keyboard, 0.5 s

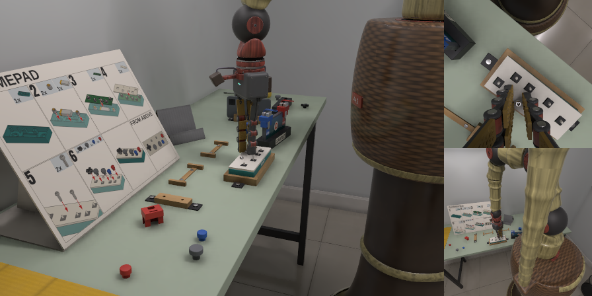R 65 331 906, 1 100 0, 34 0 -94, 13. Base. Camera 382, 0 35 94, 100 0 0

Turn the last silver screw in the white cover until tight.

> a4 r4 w4 q59
